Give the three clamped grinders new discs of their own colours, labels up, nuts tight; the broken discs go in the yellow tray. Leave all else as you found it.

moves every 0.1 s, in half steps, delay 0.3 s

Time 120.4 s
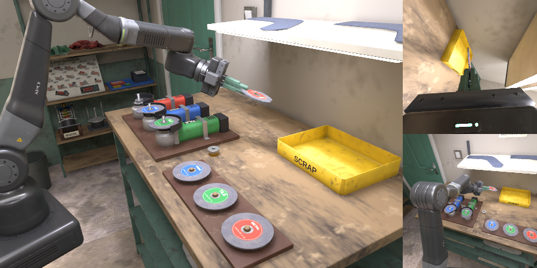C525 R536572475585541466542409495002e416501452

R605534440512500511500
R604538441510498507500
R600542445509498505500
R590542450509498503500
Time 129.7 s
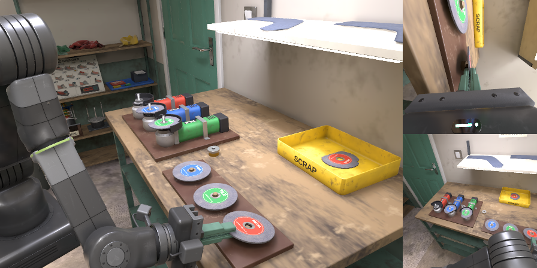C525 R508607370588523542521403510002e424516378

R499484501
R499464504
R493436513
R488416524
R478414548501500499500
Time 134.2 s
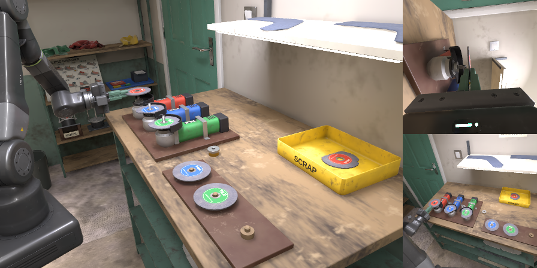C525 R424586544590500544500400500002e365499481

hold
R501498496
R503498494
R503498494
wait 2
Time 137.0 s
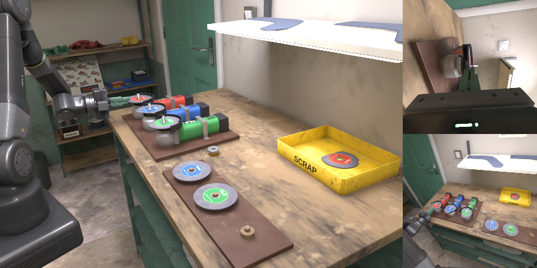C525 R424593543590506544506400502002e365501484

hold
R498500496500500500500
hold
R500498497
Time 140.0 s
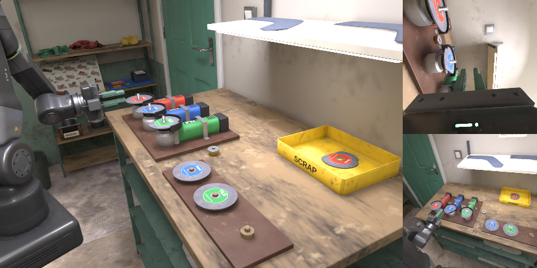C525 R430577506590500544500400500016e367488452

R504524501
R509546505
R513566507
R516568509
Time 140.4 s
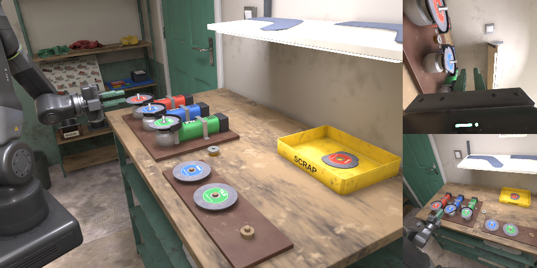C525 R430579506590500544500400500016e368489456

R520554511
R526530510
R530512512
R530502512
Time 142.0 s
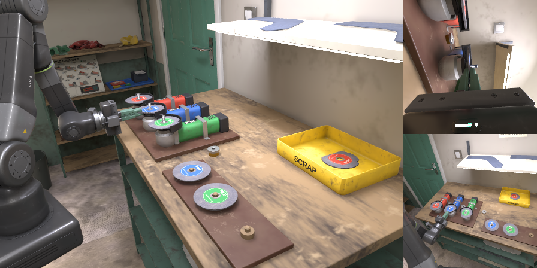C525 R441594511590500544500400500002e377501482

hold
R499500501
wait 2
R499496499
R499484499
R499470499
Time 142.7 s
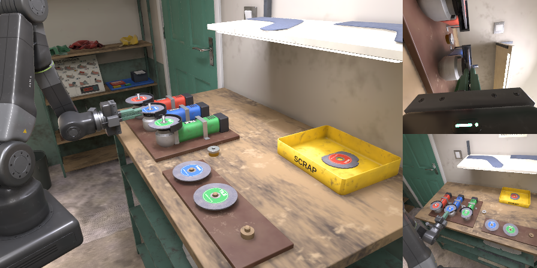C525 R441594512590500543500400500002e377501482

R500458497
R504450496500502500500
R522444485503510500500
R544444476507520498500
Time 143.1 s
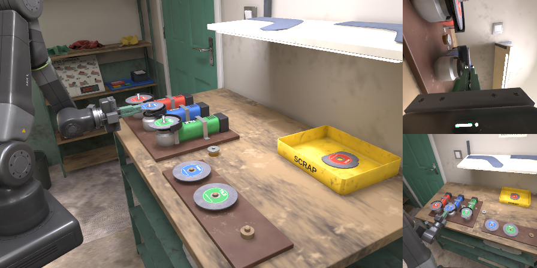C525 R441589512590500544500400500002e376496474

R572444461508532497500
R594444448508542500500
R605454440506546503500
R609466435502548507500
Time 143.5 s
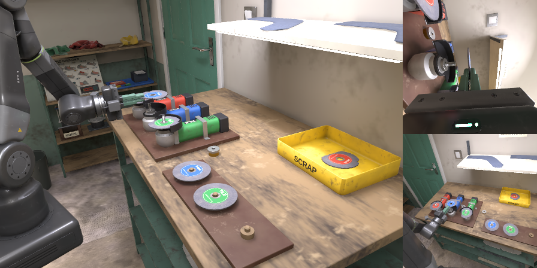C525 R450577507595498531499400497002e376491460

R612484435498548511500
R612494435496548516500
R614506436497544521500
R612510438498540523500
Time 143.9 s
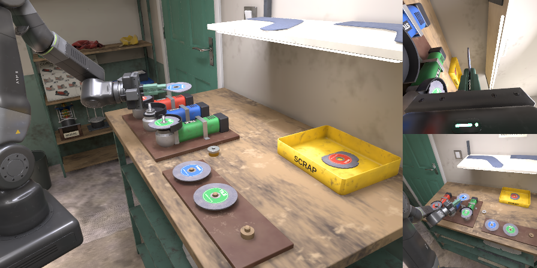C525 R473570494600502497502400495002e382490455

R610512438499534524500
R608512439502530524500
R610512441505526524500
R610512444506522522500
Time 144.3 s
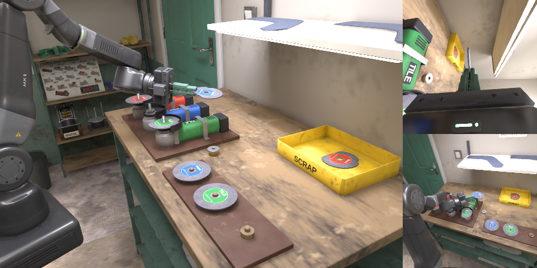C525 R498572481593517467516402494002e395493456

R608512445506516520500
R608510445506512520500
R607512447508508518500
R608514448510504515500
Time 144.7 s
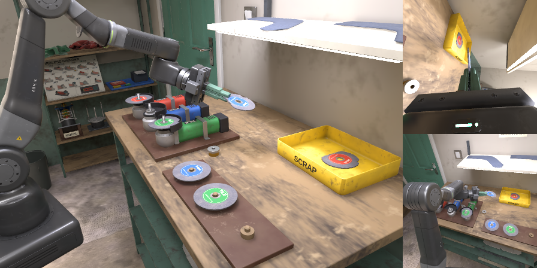C525 R522574469582534454531406486002e410499454

R610518449510502512500
R609522451507500510500
R607526452507498507500
R606530454507496504500
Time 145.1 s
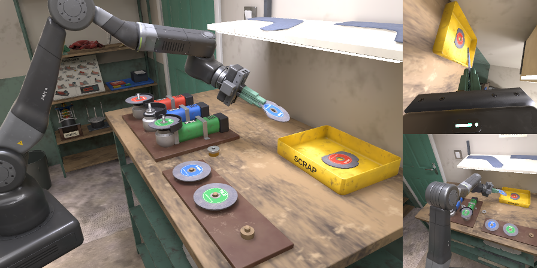C525 R546578458574547452542412479002e426507450

R602532455507494501500
R595532460506494500500
R571526471
R543518483501498499500
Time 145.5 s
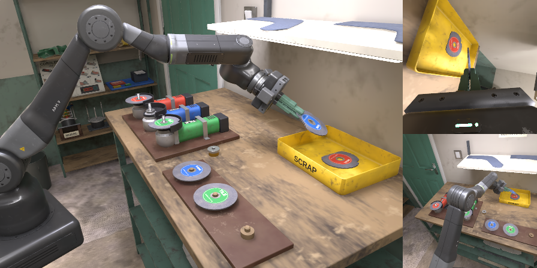C525 R569584448573553456546415475002e442520444

R517506494
hold
hold
hold
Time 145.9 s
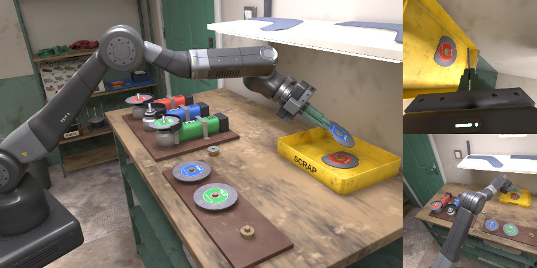C525 R580588443574553459546415474002e450529441

hold
hold
hold
R496496502
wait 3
R504514498
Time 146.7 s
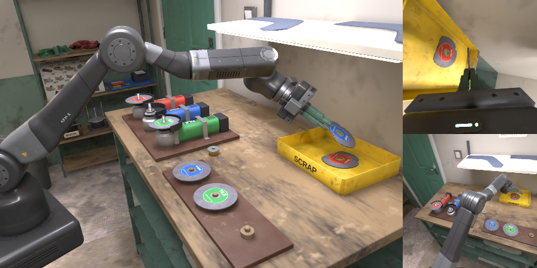C525 R580588444574553459546415474002e450529442

R513532495
R522556488
R526564486
R521556489
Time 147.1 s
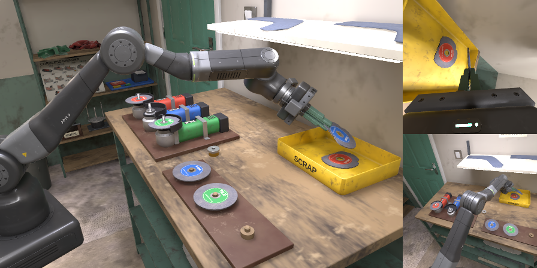C525 R582592443574553459546415474002e452531442

R511534494500500500534
R501514496
hold
R497498500
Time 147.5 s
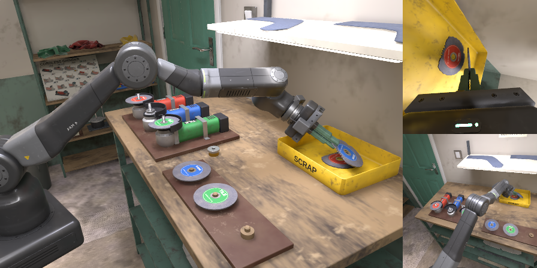C525 R586604441574553459547415474002e458539441

hold
hold
hold
hold
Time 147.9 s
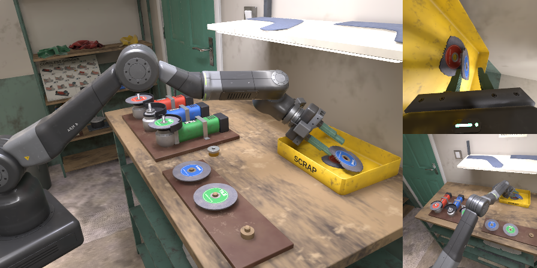C525 R586604441574553459547415474036e458540441

R486488506
R472478512
R461462521
R454450523500500500473
R454430517499502499500
R455416502496504496500
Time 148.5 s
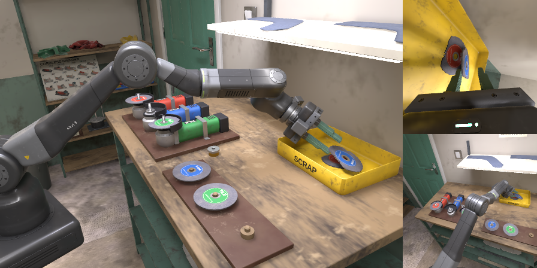C525 R583602443574553459547415474036e454534442

R456412468488510492500
R454416435480516487500
R442424419468522481500
R425434419457522479500
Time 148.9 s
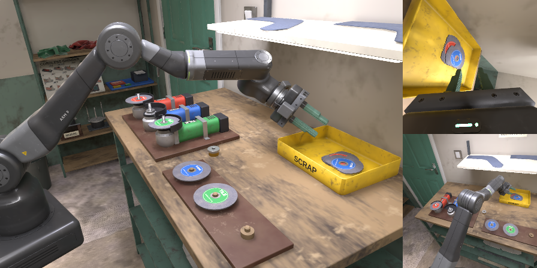C525 R574587444574551456544414475024e445522443

R410454435450516478500
R405470450447508478500
R408484467445498479500
R411492478448490482500
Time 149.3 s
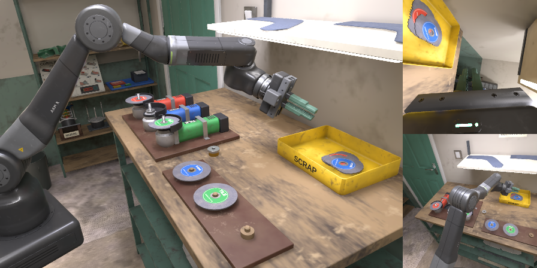C525 R561572428572527436529405493008e435513443

R416498488453480486500
R419502493457474487500
R421506494463466490500
R422508496470462491500
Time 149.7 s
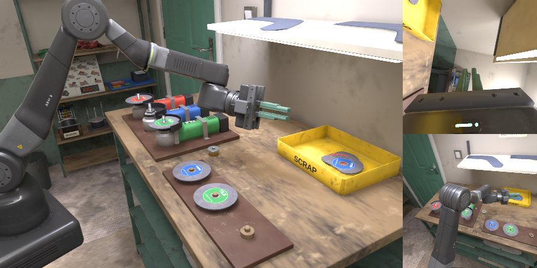C525 R542569421576492436515406530008e429508445

R419510496477456495500
R416514499483450498500
R408518499493446502500
R400524502503442508500
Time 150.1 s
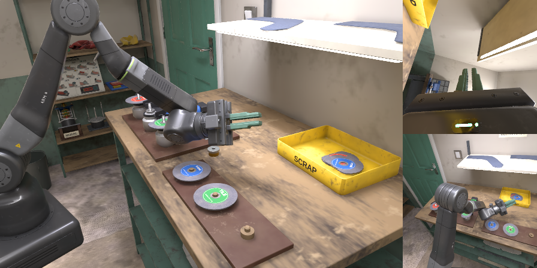C525 R526571420589473462497416554008e426505442

R390532507515440514500
R384542510523442519500
R383548514533446526500
R383554517538454530500
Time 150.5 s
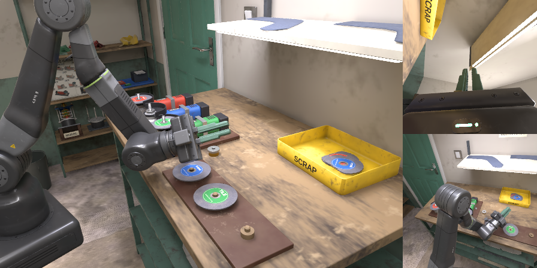C525 R506576420597476501479417551008e423502431

R392556520539462534500
R406554522537470534500
R430542520528480526500
R455528513519488518500
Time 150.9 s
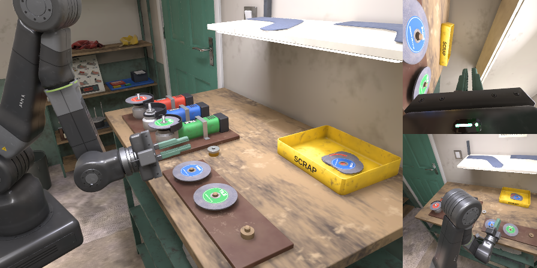C525 R481587423594491532484404520008e423502417

R480514506510494510500
hold
hold
R500500500
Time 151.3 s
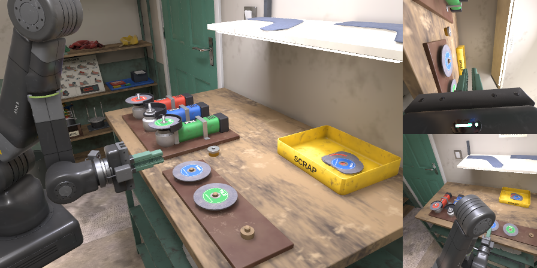C525 R468594426590500543500400500008e425505410

R500502500499500501504
R504516504493500510500
R510534507488500522500
R517552511483500536500
R520560511479500543500
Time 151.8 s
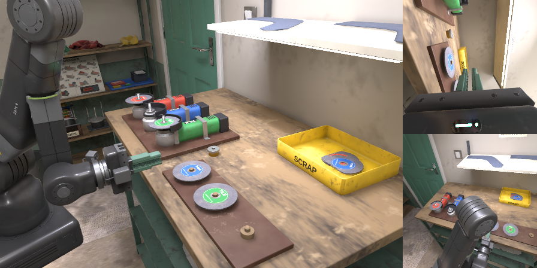C525 R468595426590502544502400500008e425504411

R516550509483500533500
R512534505491502516500
R509522505
R509514505499500501500
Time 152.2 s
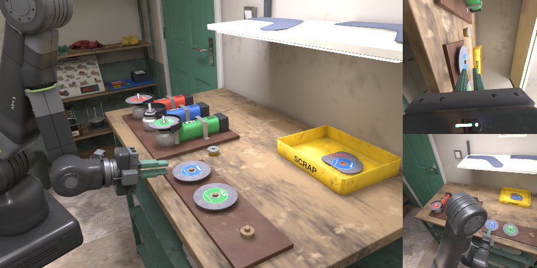C525 R472606428586529542526404513012e418499417

R512506508
R514500508
R516498509
R516498509
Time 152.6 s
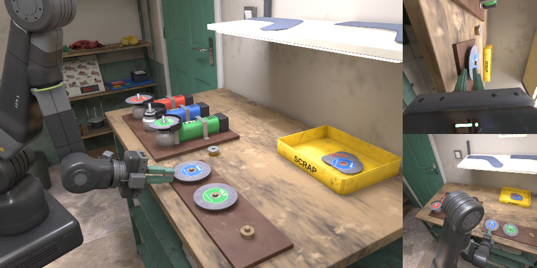C525 R474611429585534541530406515012e421501419

R512492508503500494500
R507486504505500488500
R503484500507500487500
R500484500507500487488
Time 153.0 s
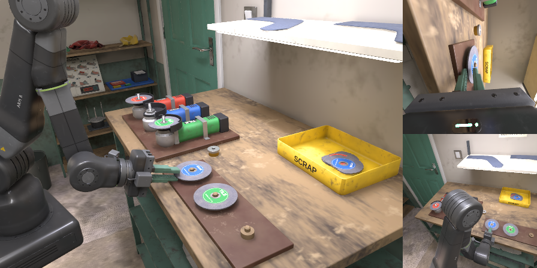C525 R478611431585534541530406515013e422501421

R499490501504500490500
hold
hold
hold
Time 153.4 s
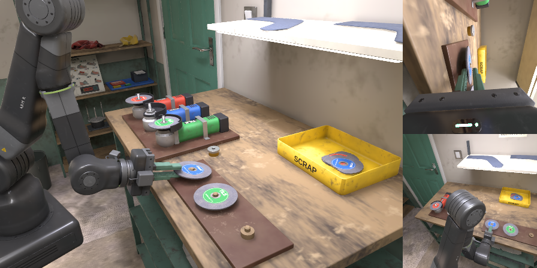C525 R478608431587524542522403510012e426504420

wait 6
R500498503
hold
R499500501
hold
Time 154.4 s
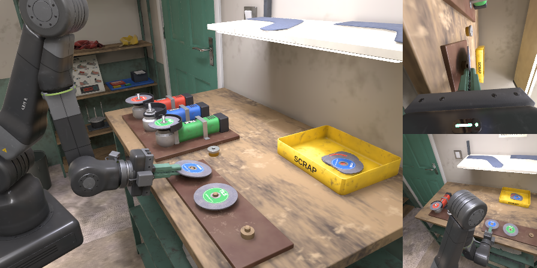C525 R478608431588523542521403510002e426504420

R499498501
R499484501
R497466503
R493438510
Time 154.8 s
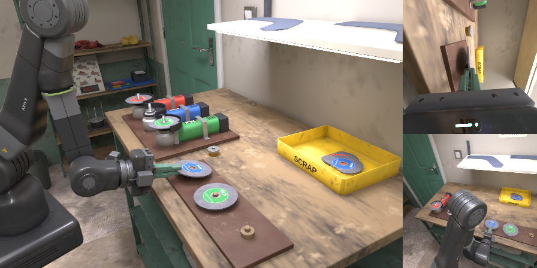C525 R478608431588523542520403510002e426504420

R487418523
R478414545501500499500
R468426563501500496500
R463450575503500494500
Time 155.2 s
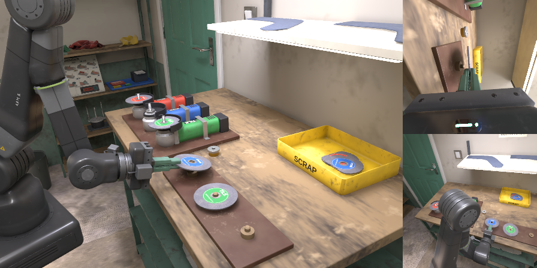C525 R478598432588523542521403510002e409494423

R463472578504500493500
R465490579504500493500
R465496576503498494500
R465498576503498494500
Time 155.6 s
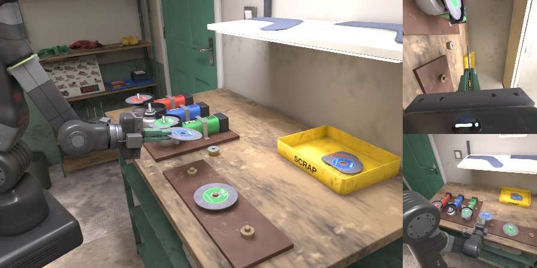C525 R471585446588520542518402509002e388487432

R463498575504500493500
R463498578504500493500
R463498581504500493500
R459498588504498493500
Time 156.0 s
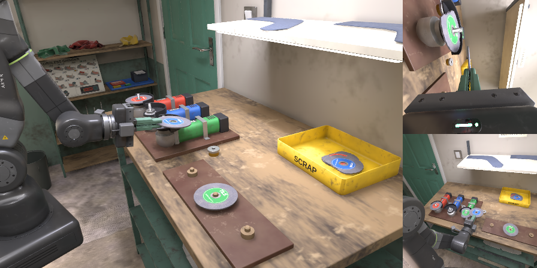C525 R464584462589515543513401507002e384487440

R457498594503498491500
R453496601503500491500
R449496608504500493500
R447500609505498491500
